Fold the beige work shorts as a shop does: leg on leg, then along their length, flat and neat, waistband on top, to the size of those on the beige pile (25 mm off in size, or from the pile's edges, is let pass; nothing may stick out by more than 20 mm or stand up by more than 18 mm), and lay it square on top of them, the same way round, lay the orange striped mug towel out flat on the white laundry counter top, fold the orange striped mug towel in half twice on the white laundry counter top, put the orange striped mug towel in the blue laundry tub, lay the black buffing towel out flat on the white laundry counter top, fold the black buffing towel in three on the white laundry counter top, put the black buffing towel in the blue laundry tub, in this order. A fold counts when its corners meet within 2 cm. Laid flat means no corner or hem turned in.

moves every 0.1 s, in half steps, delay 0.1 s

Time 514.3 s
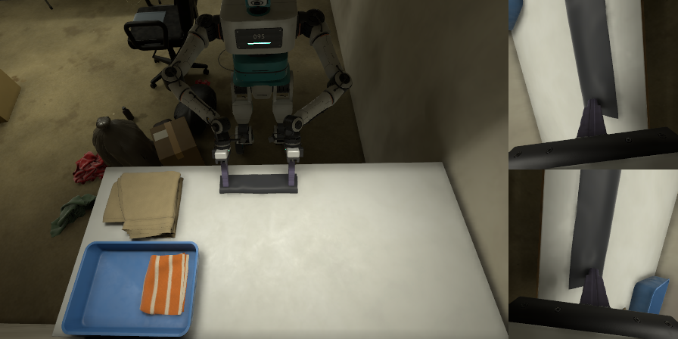C562 R454760372499579438499438421000e402693465 L525760371499579438501562579000e579709465

R497542530 L503540530
R497544532 L503542530
R496546535 L503542530
R496548535 L504544532
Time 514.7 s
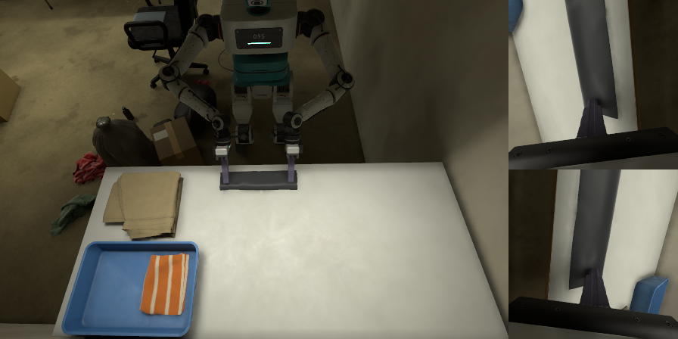C562 R454760376499578437500437422000e399693467 L525760376499578437501563578000e582710466

R495548534 L504546532
R496550535 L504548532
R496552535 L504548532
R495552536 L504550535
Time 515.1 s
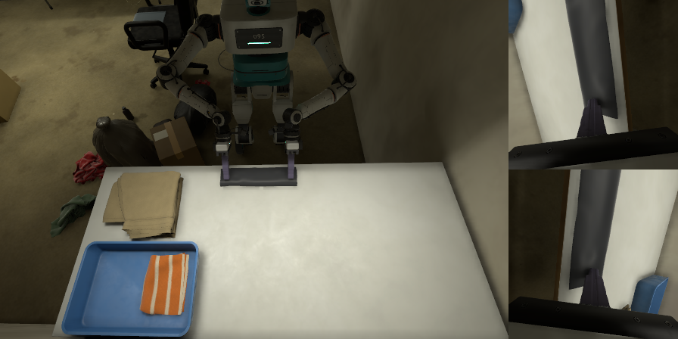C562 R454760381500577437499437423000e396693468 L525760380499577437501563577000e585711468

R495554536 L504550535
R497556532 L504552529
R496556528 L504552525
R495556524
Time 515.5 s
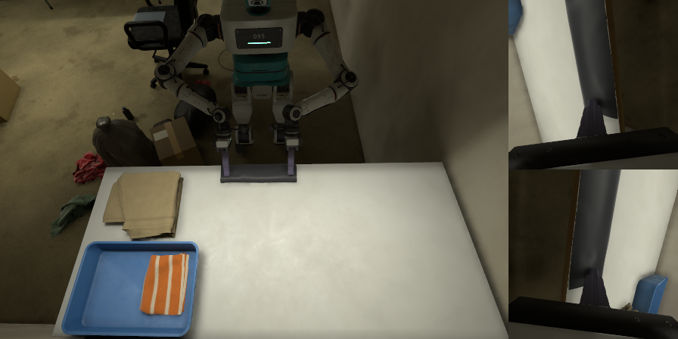C562 R454760385500577436500436423000e394694470 L525760384499577436501564577000e587712469

hold
hold
R496552518 L504548515
R496548521 L505544516
R496544521 L505540516
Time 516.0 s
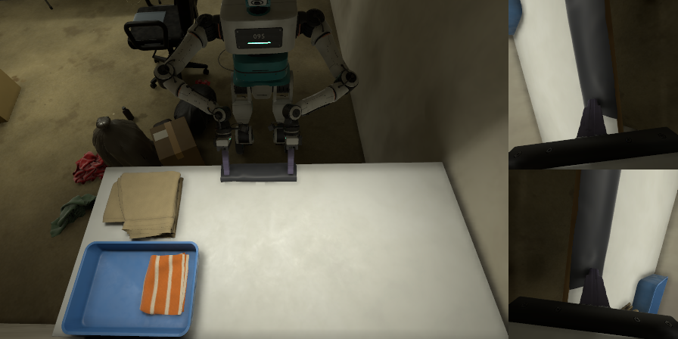C562 R454760386500577436500436423000e393694470 L525760385499577436501564577000e587712470

R494540519 L504538515
R496538521 L503536518
R496536521 L504534519
R497534522 L504532519
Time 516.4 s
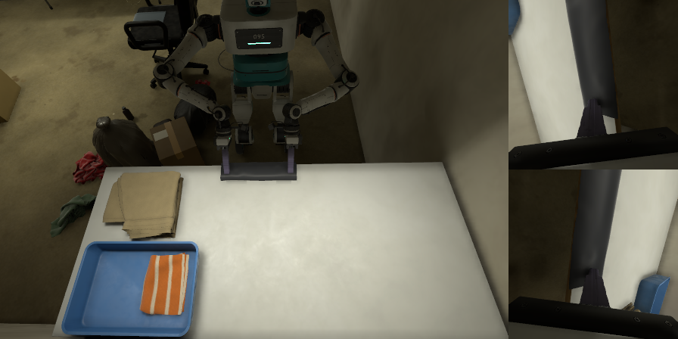C562 R454760388499578437500437422000e393693470 L525760387499578438501562578000e588712470

R497534522 L502532519
R497534522 L502532519
R497534522 L503532520
R497534520 L502532519
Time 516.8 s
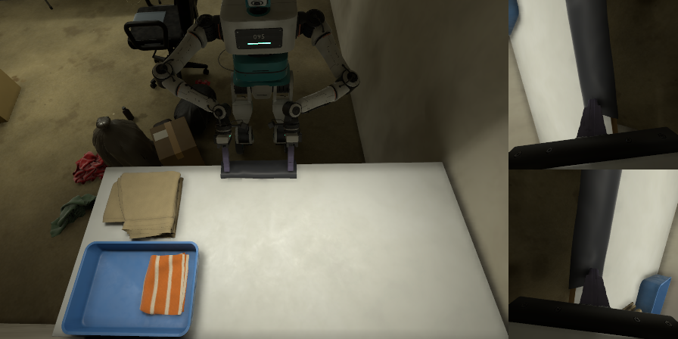C562 R454760390499578438500438422000e392693471 L525760389499579438501562579000e589712471

R497534520 L502532516
hold
hold
hold
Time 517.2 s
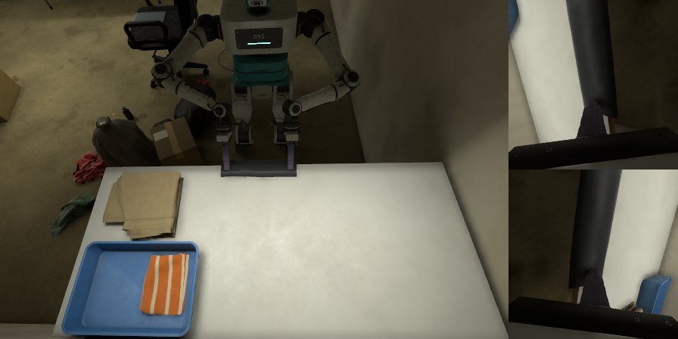C562 R454760392499578438500438422000e391693471 L525760391499579438501562578000e589713471

hold
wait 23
R497528512 L503526510
R498524514 L502522513
R497518512 L503516510
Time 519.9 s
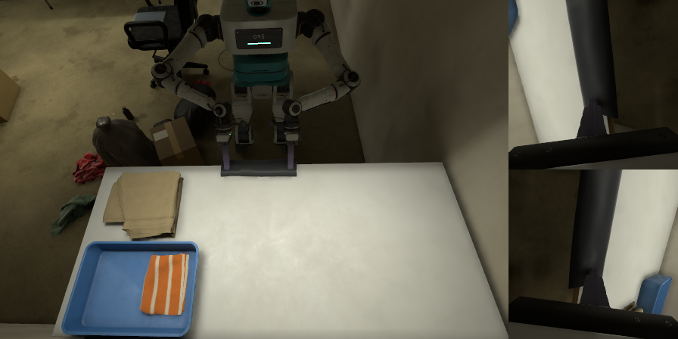C562 R454760393499579439500439421000e391693472 L525760391499579439501561579000e590712471

R497512510 L503510508
R498506507 L501502504
R499498506 L501496504
R500490503 L501488502
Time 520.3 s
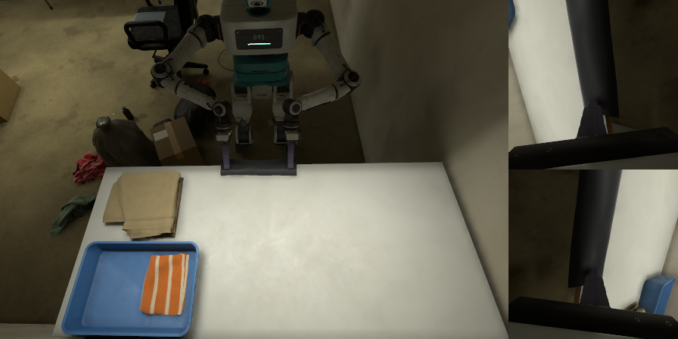C562 R453760394499580440499440420000e390693472 L525760393500580441501559580000e590712471

R500480503 L501480502
R499476506 L501476504
R499476506 L501476504
R500486503 L500484503
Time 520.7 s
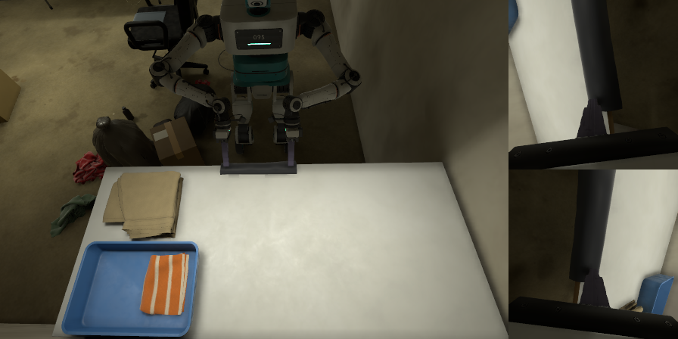C562 R453755395499581441499441419000e390691472 L525755393500581441501559581000e590710471

hold
hold
hold
hold
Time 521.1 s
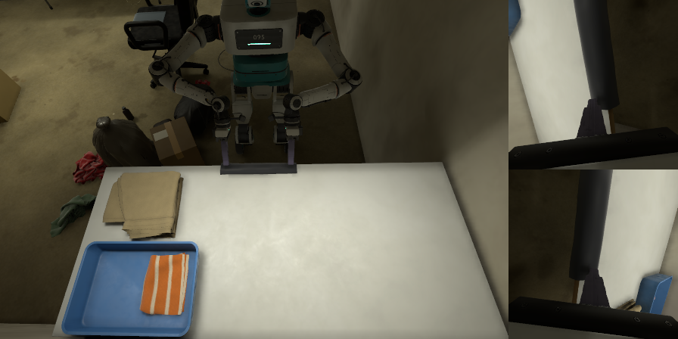C562 R453754395499581441499441419000e389690472 L525754394500581441501559581000e590710470

hold
L500504500
hold
hold
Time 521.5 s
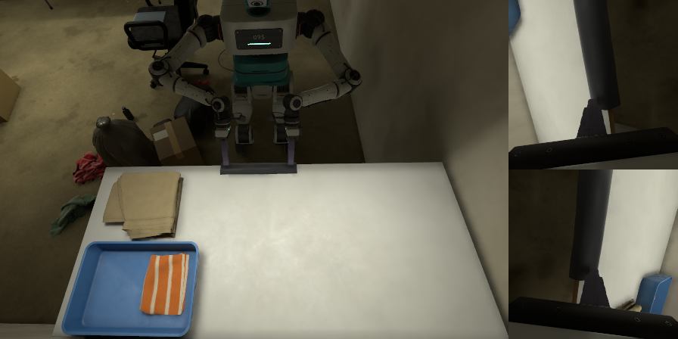C562 R453754395499581441499441419000e389690472 L525754394500581441501559581000e590710470

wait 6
R500502500 L500502500
R502504499 L500506500
R502508499 L500510500
R500512497 L500510500
R499512498 L500510500
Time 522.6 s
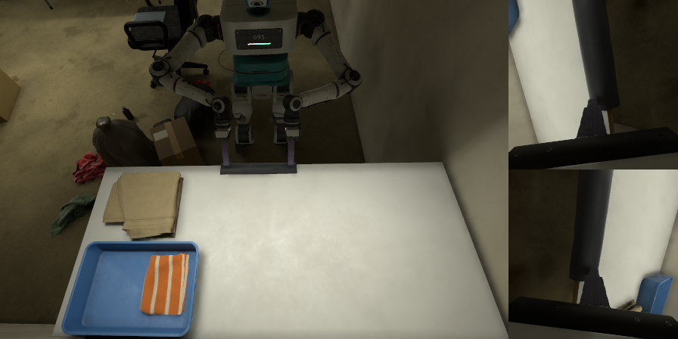C562 R454755395499581441499441419000e390690472 L525755394500581441501559581000e590710471

R500512500 L500512500
R502512499 L500512500
R502512499 L500512500501500502500
R499510498 L498512501e504498502
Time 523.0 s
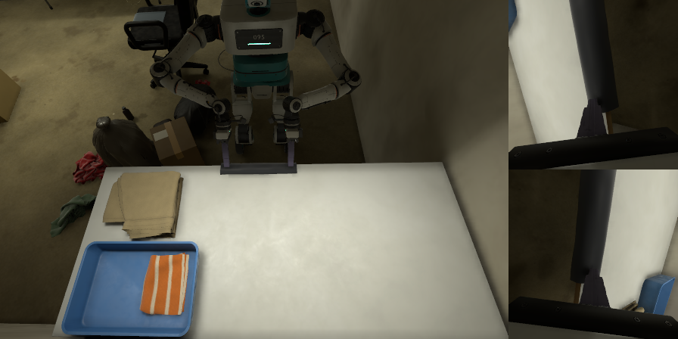C562 R454758395499581441499441419000e390692472 L525757394500581441501559581000e590711471

R499512498 L501512502
R500514500 L500512500
R500512500 L500514500
R500510500 L499510498
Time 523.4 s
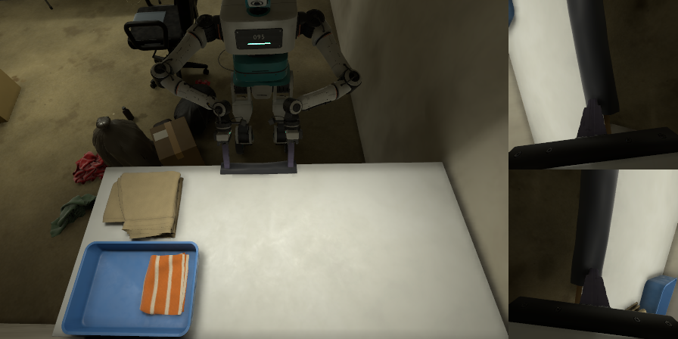C562 R454760394499581441499441419000e390693472 L525760394499581441500559581000e590712471

R499510498 L499510496
R500510493 L500510490
R500510490e505498496 L501510484
R500510490e505496496 L501510484
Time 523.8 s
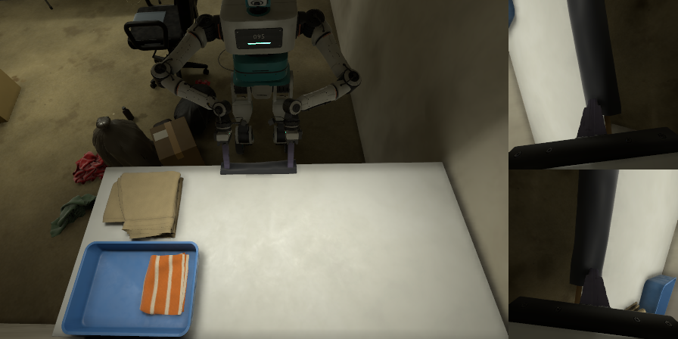C562 R454760394499580441499441420000e391693472 L525760393499581441501559581000e590712471

R498510491 L502510489
R498506494 L501506492
R499500496 L501500494
R500496497 L500496497
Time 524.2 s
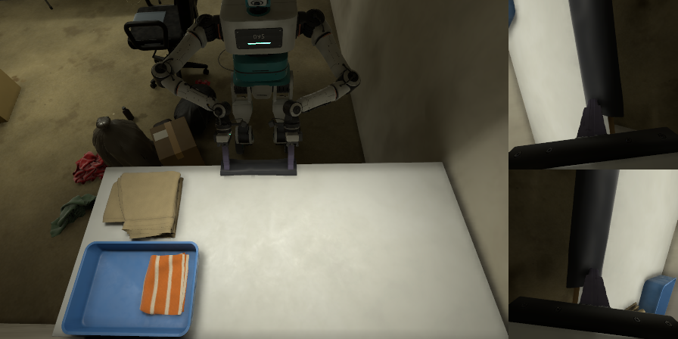C562 R454760392499581441499441419000e391692471 L525760391499581441501559581000e589711470

R500492497 L499492498
R502488499 L500488500
R500486500 L500486500
R500486500 L500488500
